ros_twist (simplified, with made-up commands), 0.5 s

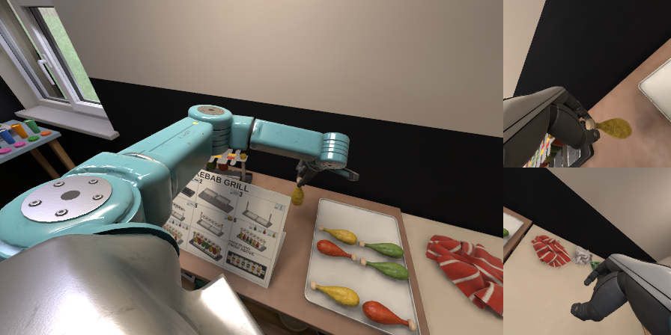R 492 -371 333, 0 0 -100, 100 1 0, 26, tips 15 18 125, 15 75 125, 7 44 74. L 528 339 182, -18 19 -96, -72 -70 0, 9, tips 16 -30 124, 15 -62 125, 7 -45 63. Base. Head 50 40. Camera 97 66 637, 49 59 -64, 77 -64 0

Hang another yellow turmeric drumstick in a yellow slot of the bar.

right_twist: {linear: {x: 0.000, y: 0.000, z: 0.000}, angular: {x: 0.00, y: 0.00, z: 0.00}}
right_gripper: {position: 0.026}
right_thumb: {thumb_x: 0.000, thumb_y: 0.000, thumb_z: 0.000}
right_index: {index_x: 0.000, index_y: 0.000, index_z: 0.000}
right_middle: {middle_x: 0.000, middle_y: 0.000, middle_z: 0.000}
left_twist: {linear: {x: 0.017, y: 0.236, z: 0.006}, angular: {x: 0.04, y: 0.03, z: 0.07}}
left_gripper: {position: 0.000}
left_thumb: {thumb_x: 0.000, thumb_y: 0.000, thumb_z: 0.000}
left_index: {index_x: 0.000, index_y: 0.000, index_z: 0.000}
left_middle: {middle_x: 0.000, middle_y: 0.000, middle_z: 0.000}
cmd_vel: {linear: {x: 0.000, y: 0.000}, angular: {z: 0.000}}
head: {pan: 0.00, tilt: 0.00}
